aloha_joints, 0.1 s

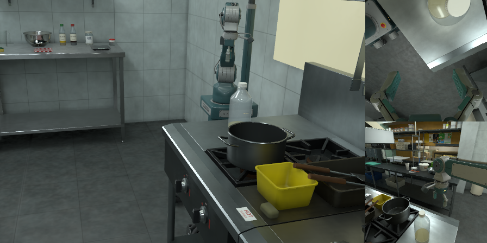R joints 20 18 72 0 90 96, 499 -170 1175, -1 0 -100, 90 -43 -1, 70. Base. Camera 2113 -770 1487, -91 23 -34, 23 97 3
[0.341, 0.321, 1.259, -0.004, 1.568, 1.675, 1.00, 0.000, 0.000, 0.000]

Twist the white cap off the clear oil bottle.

[0.285, 0.415, 1.160, 0.000, 1.567, 2.124, 1.00, 0.000, 0.000, 0.000]
